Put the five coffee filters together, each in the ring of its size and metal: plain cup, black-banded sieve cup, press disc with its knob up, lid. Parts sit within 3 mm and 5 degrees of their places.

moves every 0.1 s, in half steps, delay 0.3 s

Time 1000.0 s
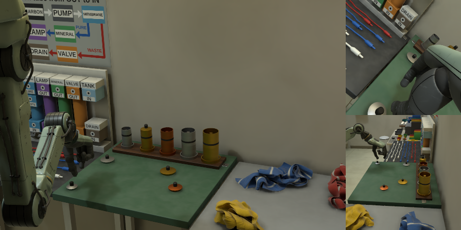C521 R406712666501600504528496596019t520529649i520583650m508552589r487549580e394682551

R495504494
hold
hold
R502512499t500503500i501495500
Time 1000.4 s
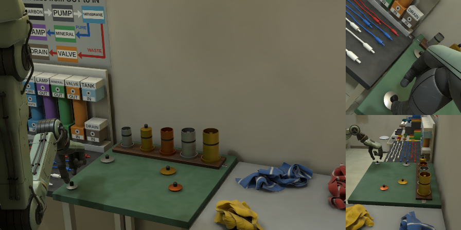C521 R402713661501600504527495596019t520529649i520583650m508552589r487549580e394682546

R504522498t500505500i501494500
R504526498i501494500
R502522499t500504500i501494500
R500514500t500504500i501494500
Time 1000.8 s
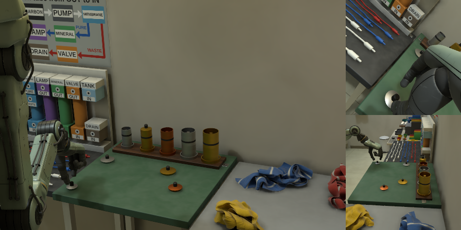C521 R402716661501600504527496596015t520532649i521580650m508552589r487549580e394682545

R500506500i500494500
R500502500t500504500i500494500
Rt499504500i500494500
Rt500504500i501494500
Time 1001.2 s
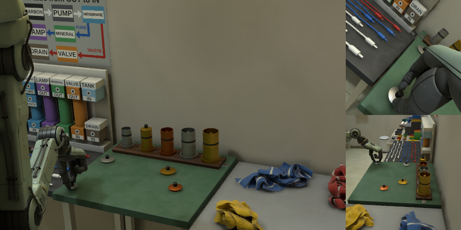C521 R402719661501600504527496596007t520537649i522572651m508552589r487549580e394681544

Rt499500500i501497499
Rt500505499i501494498m500500499r500500499
Rt501510497i501490496m500500496r500500496
Rt502514496i502488496
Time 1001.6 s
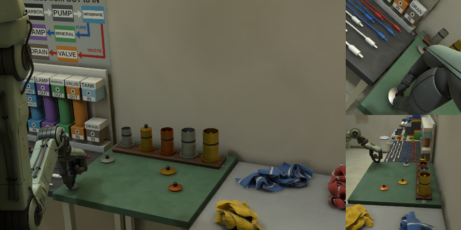C521 R403719661501600504527496596002t519539649i522568651m508552589r487549580e394681544

R500498500m500500496r500500496
R501490502i502487495m500500496r500500497
R503480507m500500496r500500497
R515470526m500500496r500500497
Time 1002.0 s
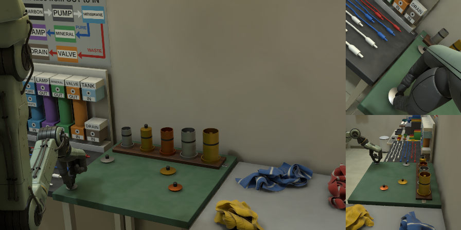C521 R403719661501600504527496596001t520540648i522567650m508552585r487549575e394681544

R527466547498500501500i502487496m500500496r500501497
R536468567
R543470581t502513496m500500497r500501497
R546470587
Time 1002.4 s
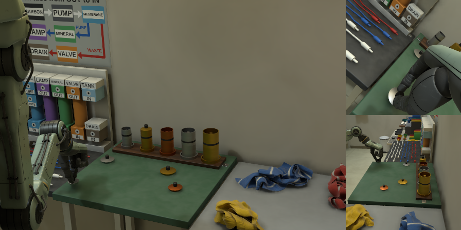C521 R406713667501600504527496596001t520540648i522567650m508552580r487549572e394682552

R548470586m500501498r500501498
R548470586
R547470584m500501498r500502499
R547470584
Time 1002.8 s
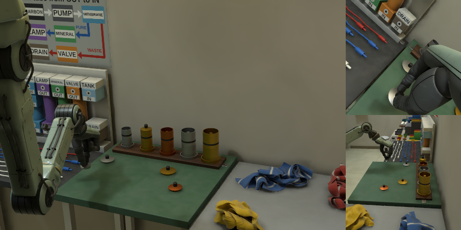C521 R416707685501600503527497596001t520540648i522567651m508553577r487550569e397681574

R548470586
R546470587
R545470585
R547470584
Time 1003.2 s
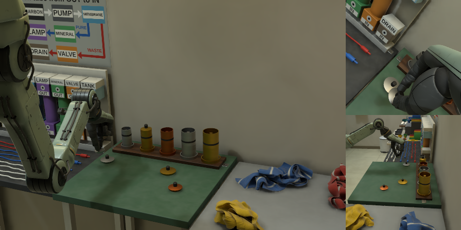C521 R426700705500600503527497596001t520540648i522567651m508554576r487552568e404674594

R547470584
R544474583
R542482578
R535494563
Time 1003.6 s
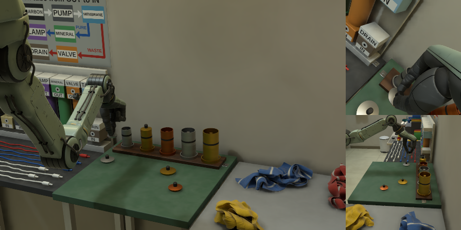C521 R437694723500600503527497596001t520540648i522567651m508554576r487552568e410664613

R525506548
R514514529
R505516511
R501512502
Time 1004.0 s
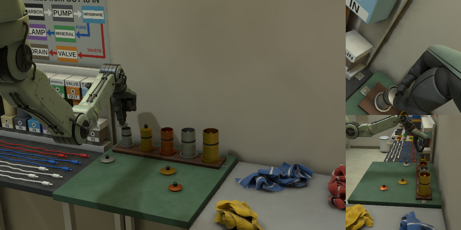C521 R445692738500600502527497596001t520540648i522567651m508554576r487552568e416652625

hold
hold
hold
R499502503
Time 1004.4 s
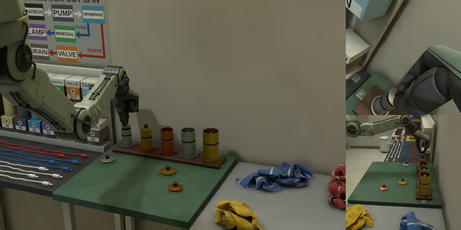C521 R446694740501600503527497596001t520540648i522567651m508554576r487552568e416651626

R500506504
R501510502
R500512500
R500510500
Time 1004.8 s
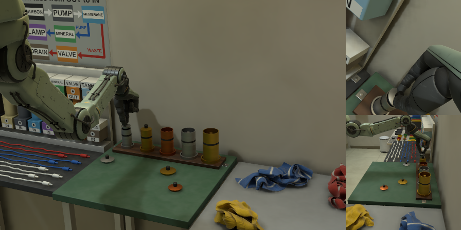C521 R446695740501600504527496596001t520540648i522567651m508554576r487552568e416651626

R500506500
hold
hold
hold
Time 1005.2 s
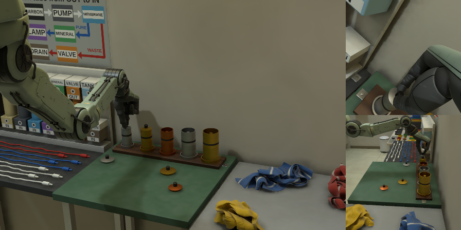C521 R446697740501600504527496596001t520540648i522567651m508554576r487552568e416651626

R500502500t501506499i501493498
Rt500499500i500499500
Ri500501500
hold
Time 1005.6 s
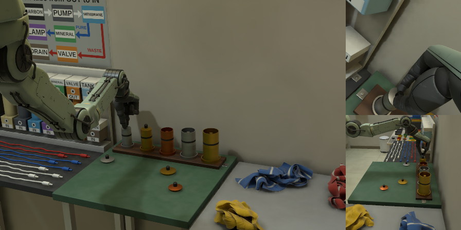C521 R446697740501600504527496596001t520540648i522567651m508554576r487552568e416651626

Rt500500499i500501500
R500500500t500499500i500501500
R500488500t500495500i499505500m500500501r500500501
R499476498t500491500i498512499m500500502r500498505
R492464488t500490500i498513499m500499509r500497508
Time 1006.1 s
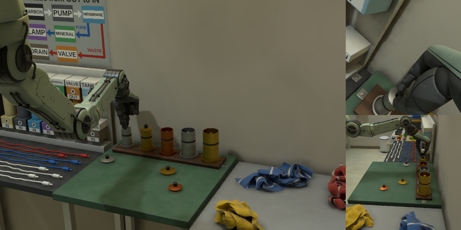C521 R446698740501600504527496596004t519538648i522569651m508554576r487552568e416651626

R483464475500502500500m500499506r500497508
R468480456500504500500t500498500m500497506r500499506
R455504438500504500500t500501500i500501500m500500506r500500504
R446528428500506500500t500502500m500500506
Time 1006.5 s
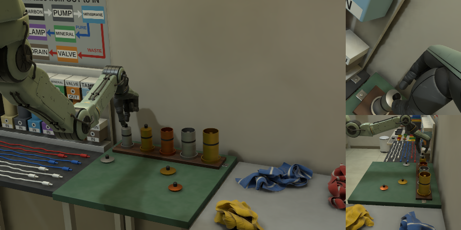C521 R444692739501600504527496596019t519529648i520580650m508553581r487549574e415653624

R447546426498506501500
R454562436498506501500
R462572449498506501500
R476570467498504501500
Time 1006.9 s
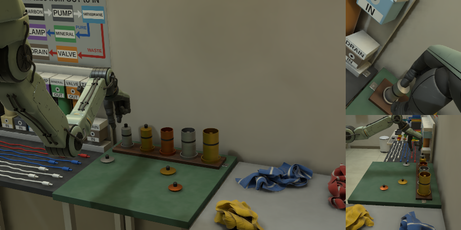C521 R434694725501600505531495595019t519529648i520583650m508552588r487549579e408666610

R488560484m500501501r500499501
R495544494
R499526498
R500512500
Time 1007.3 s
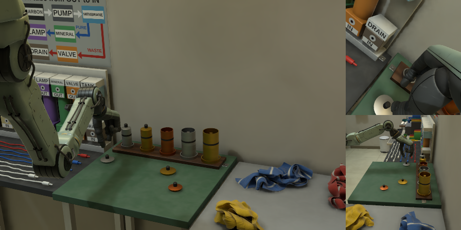C521 R428708715501600504535496594019t519529648i520583650m508552589r487549579e403672600

hold
hold
R503510496500502500500t500501500i500499500
R505522496t500504500i500496500
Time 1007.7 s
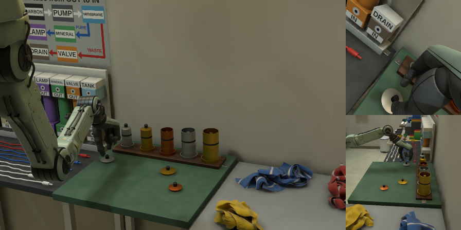C521 R427714715501600504534496594019t519529648i520583650m508553590r487548580e403672599

R505524496
R504520498t500504500i500495500
R502514499t500504500i501495500
R500508500
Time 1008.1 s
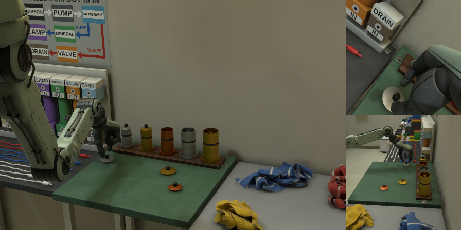C521 R428717714501600504535496593016t520531648i520581650m508553590r487548580e403673599

Rt500503500i501495500
Rt500503500i500496500
Rt500503500i500496500
Rt500504500i500495500
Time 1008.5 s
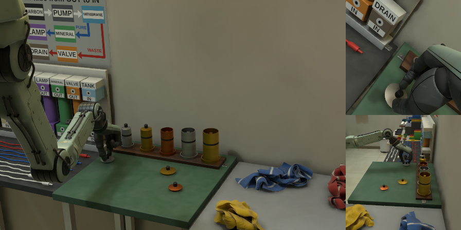C521 R428719714501600504535496593009t520536648i521575650m508553590r487548580e403673598

Rt500504500
R500498500t500504500i501495500
R500488500t500501499i501498499
R502474499t500506498i501493497m500500498r500501498
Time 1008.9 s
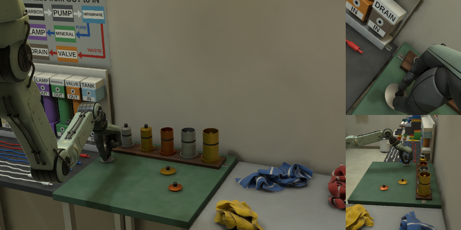C521 R428719714501600504535496593003t520539649i521570650m508553590r487548580e403673598

R513452500t501511497i502489496m500499496r500500496
R529436500t501512496i502488496
R553432499500502500500m500500496r500500496
R574436498m500500496r500500497
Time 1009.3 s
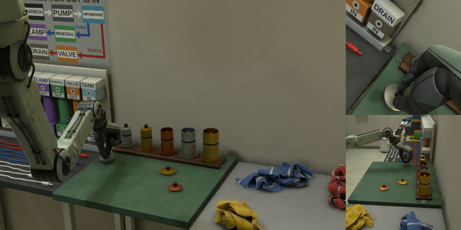C521 R428715714501600504535496594002t520540648i522569650m508553589r487549579e404672599

R590446497500502500500t501511497m500500496r500500497
R597456498m500500496r500500497
R597462498498504501500
R597462498m500500496r500501497
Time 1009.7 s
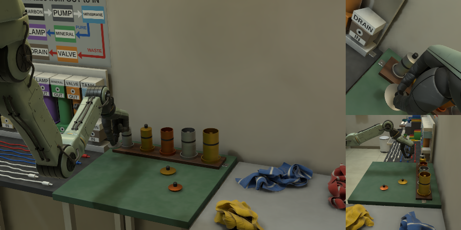C521 R441701714501600504536496593000t520541648i522568650m508552583r487548574e410669603

R598462497
R598462497502502499500t501512497m500500497r500501497
R598462497502504499500
R598462497499504498500m500501498r500501498
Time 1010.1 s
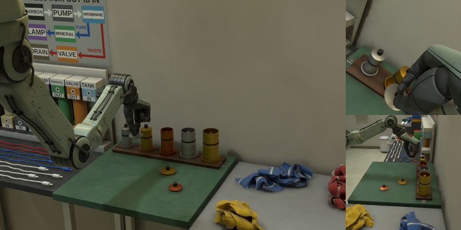C521 R463692713501600503538497592000t520541648i522568650m508552579r487549571e421663609

R598462497499504498500
R597466498m500501499r500502499
R590478497
R578496496502502499500
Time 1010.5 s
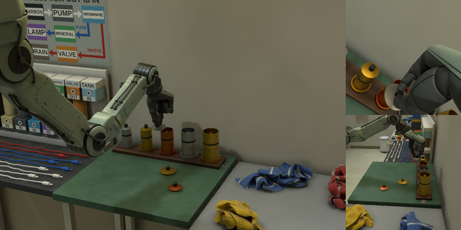C521 R485684713501600503540496592001t520541648i522568650m508553576r487550568e434655614

R556518497
R533534500
R515534499499502498500
R503522501
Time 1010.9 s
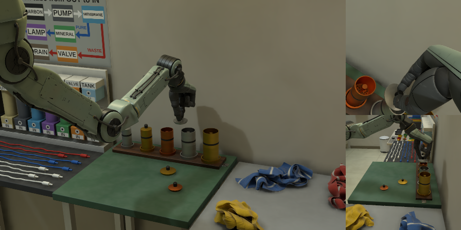C521 R504681712501600504541496591001t520541648i522568650m508554576r487552567e443647616

R498510501
hold
hold
R502502499
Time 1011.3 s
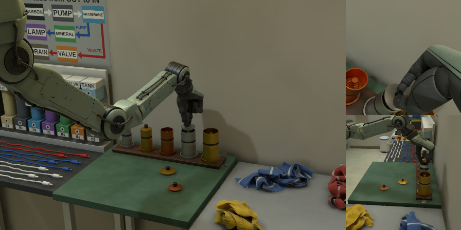C521 R507687712501600503542496591001t520541648i522568650m508554576r487552567e444647616

R502504499t502512496
R502508499
R500510500
R500510500
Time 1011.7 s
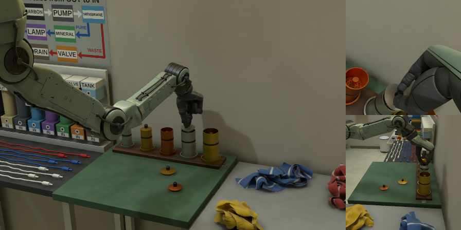C521 R508688712502600503542496591001t520541648i522568650m508554576r487552567e444647615

R500506500
R500504500
hold
hold
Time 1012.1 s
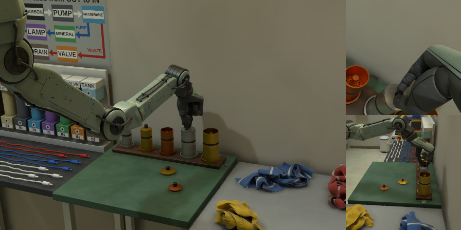C521 R508690712502600503542496591001t520541648i522568650m508554576r487552567e444647615

hold
Rt501506498i500494498
R500502500t500499500i500499500
Ri500501500
hold
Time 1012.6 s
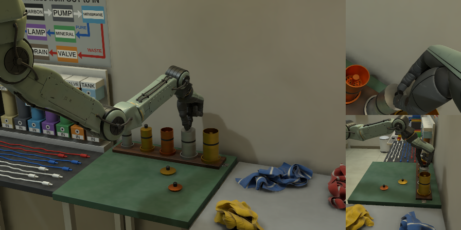C521 R508690712502600503542496591001t520541648i522568650m508554576r487552567e444647615

Rt500499500i500501500
R500498500i500501500
R500488500t500495500i499506500m500500501r500500501
R496478497t500491500i499511500m500500502r500498505
R490468489500502500500i498511500m500499508r500497508
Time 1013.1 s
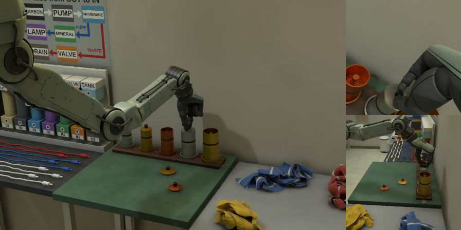C521 R508690712502600503542496591004t520539648i522570650m508554576r487552567e444647615

R483464479500506500500m500499506r500497508
R468480462501512502500m499500507r500499506
R454502446501514502500m499500503r500500504
R447524435498518501500m500500503r500500503
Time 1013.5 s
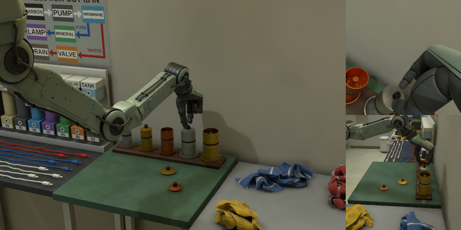C521 R506685710502600504543496590017t520531648i521581650m509553581r487549574e442649614

R445538431498520501500m500500503
R447556435498520501500
R453568443498520501500m500500503
R465578459498518501500
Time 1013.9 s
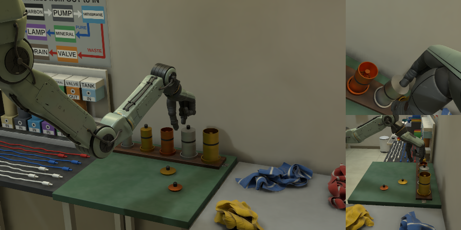C521 R496686698502600504554495584019t520530648i520583650m508552585r487548579e431663603

R479582475498512501500m500500502
R490572489500506500500
R496558497
R500540500
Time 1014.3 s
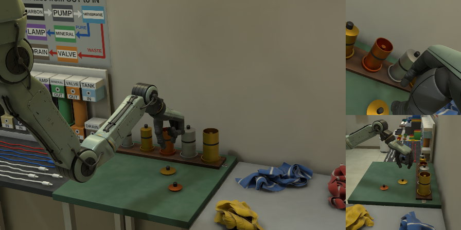C521 R487701687502600503565496576019t520530648i520583650m508552588r487548579e420672592

R500524500
R500510500
hold
hold
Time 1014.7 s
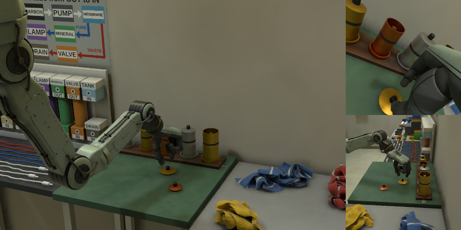C521 R487713686503600503566496575019t520530648i520583650m508552589r487548579e419673590

R503510496t500501500i500498500
R504522494t500504500i501495500
R503524496
R500520500i500495500
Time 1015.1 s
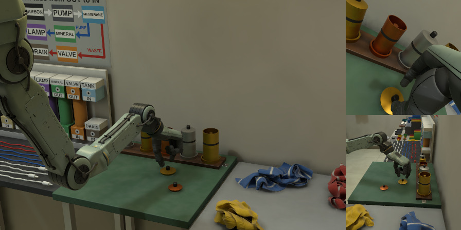C521 R487714686503600503566496575019t520530648i520583650m508552589r487548579e419673590

R500514500t499503500i500495500
R500508500i500495500
Rt500503500i501494500
Rt500503500i501495500
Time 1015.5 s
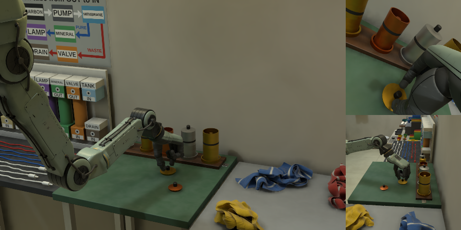C521 R487719685503600503566496575012t520533648i521577650m508552589r487548579e418674589

Rt500503500i500495500
Rt500503500i500494500
Rt500503500i500494500
Rt500499500i500498499
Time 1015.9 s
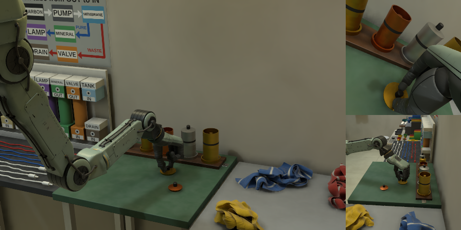C521 R487719685503600503566496575006t519537648i522571650m508552589r487548579e418674589

Rt500504499i501495498m500500499r500500499
R499498498t501510497i502491496m500500496r500500497
R499490498t501514497i502488496r500500496
R500476500m500500496
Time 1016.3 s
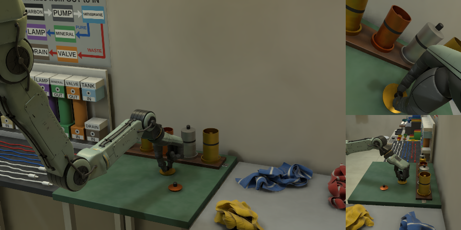C521 R487719685503600503566496575004t519537649i522568651m508552589r487548579e418674589

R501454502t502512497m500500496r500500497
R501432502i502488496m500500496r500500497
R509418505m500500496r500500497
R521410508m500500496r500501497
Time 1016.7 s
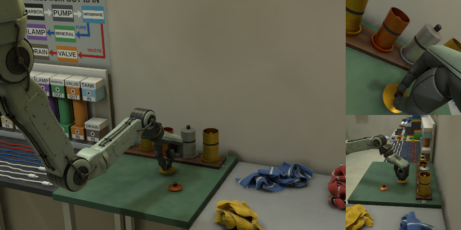C521 R487715685503600503566496575001t518539648i522567650m508553585r487548576e419673590

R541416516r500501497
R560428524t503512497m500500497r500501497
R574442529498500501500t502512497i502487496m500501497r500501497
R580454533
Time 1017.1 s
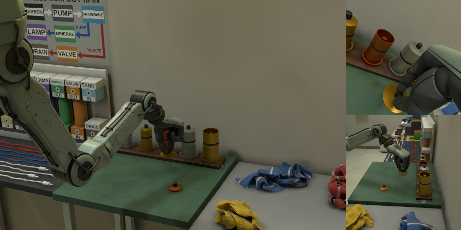C521 R490697687503600504566495575001t518539648i522567650m508553580r487549572e424669596

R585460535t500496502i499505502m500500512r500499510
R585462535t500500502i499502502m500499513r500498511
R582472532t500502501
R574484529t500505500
